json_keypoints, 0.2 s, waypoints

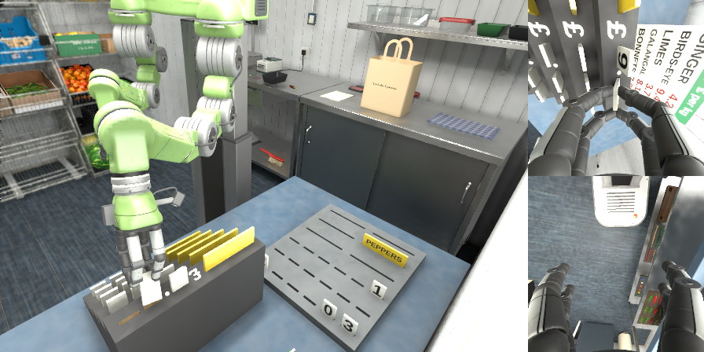R 314 -48 162, 0 0 -100, 0 100 0, 126, tips 18 -74 147, 18 74 147, -18 74 147, -18 -74 147. L 614 470 240, 27 30 -92, 21 91 36, 0, tips 19 7 146, 18 -9 147, -18 -5 145, -18 5 145. Base. Camera 814 840 678, -72 -46 -52, -56 83 4
{"right": {"points": [313.9, -48.1, 282.2, 314.2, -121.0, 162.1, 314.2, 25.1, 162.3], "thumb": [18.4, -73.8, 146.7], "index": [18.4, 73.6, 146.7], "middle": [-18.4, 73.6, 146.7], "ring": [-18.4, -73.6, 146.7]}, "left": {"points": [582.0, 434.1, 350.1, 616.1, 478.8, 243.6, 611.9, 460.6, 236.5], "thumb": [18.5, 7.3, 146.0], "index": [18.4, -8.6, 146.5], "middle": [-18.4, -4.5, 145.5], "ring": [-18.4, 5.5, 145.4]}, "base": [0.0, 0.0, 0.000]}

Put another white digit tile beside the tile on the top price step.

{"right": {"points": [314.1, -48.3, 282.1, 314.3, -121.2, 162.0, 314.3, 24.9, 162.2]}, "left": {"points": [595.3, 455.2, 355.1, 618.9, 486.7, 241.3, 614.5, 467.7, 236.9], "thumb": [18.8, -9.5, 136.7], "index": [20.4, 17.5, 132.4], "middle": [-18.4, 18.9, 131.3], "ring": [-18.4, -17.3, 131.2]}, "base": [-0.1, 0.0, 0.000]}
